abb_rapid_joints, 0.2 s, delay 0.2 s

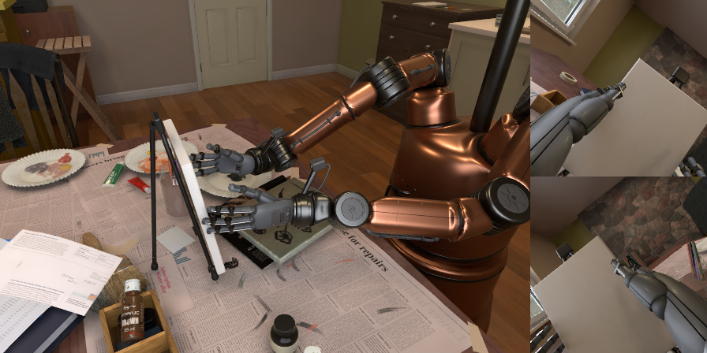R joints -29 88 -60 69 8 -60 122, 760 -50 918, 61 79 8, 77 -62 15, 30, tips 58 74 73, 27 113 88, 5 120 95, -18 113 91. L joints 32 104 95 61 14 -4 -49, 774 49 927, 48 -88 3, -88 -48 -7, 30, tips 57 -74 72, 28 -113 88, 4 -120 94, -18 -113 91. Torso joints 15. Camera 977 580 1315, -39 -76 -52, -88 47 -1
T_ROB_R: MoveAbsJ [-28.5,87.7,-59.7,69.1,7.7,-59.8,122.0], vmax, fine, tool0;
T_ROB_R: g_MoveTo 30.1;
T_ROB_R: Set_thumb [57.7,74.0,72.5];
T_ROB_R: Set_index [27.3,113.4,88.1];
T_ROB_R: Set_middle [5.0,119.8,94.9];
T_ROB_R: Set_ring [-17.9,112.8,90.7];
T_ROB_L: MoveAbsJ [32.0,104.4,95.4,60.7,13.6,-4.5,-48.8], vmax, fine, tool0;
T_ROB_L: g_MoveTo 29.9;
T_ROB_L: Set_thumb [57.4,-74.0,72.5];
T_ROB_L: Set_index [27.7,-113.4,88.1];
T_ROB_L: Set_middle [4.4,-119.5,94.4];
T_ROB_L: Set_ring [-18.4,-113.0,91.0];
Set_torso [15.1];

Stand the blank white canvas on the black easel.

T_ROB_R: MoveAbsJ [-28.6,85.9,-60.0,73.9,4.6,-64.5,124.1], vmax, fine, tool0;
T_ROB_R: g_MoveTo 26.5;
T_ROB_R: Set_thumb [57.8,74.1,72.6];
T_ROB_R: Set_index [27.5,113.5,87.9];
T_ROB_R: Set_middle [5.7,114.1,98.9];
T_ROB_R: Set_ring [-17.2,109.2,93.5];
T_ROB_L: MoveAbsJ [35.9,102.0,92.2,64.6,15.5,-3.5,-47.1], vmax, fine, tool0;
T_ROB_L: g_MoveTo 27.8;
T_ROB_L: Set_thumb [57.6,-73.8,72.5];
T_ROB_L: Set_index [27.8,-113.6,87.9];
T_ROB_L: Set_middle [5.7,-114.4,98.7];
T_ROB_L: Set_ring [-17.0,-108.0,93.4];
